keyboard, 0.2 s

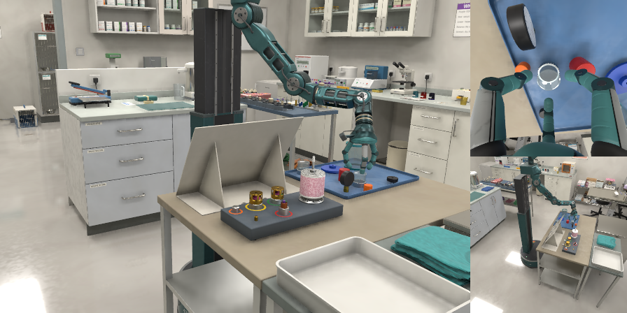R 464 430 1468, 0 100 0, 11 0 99, 62, tips 0 -39 153, 34 20 152, -34 20 153. Base. Camera 508, 0 26 97, 100 -1 0

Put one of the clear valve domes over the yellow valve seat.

> f11 x1 index -1 0 0 middle 1 -1 0
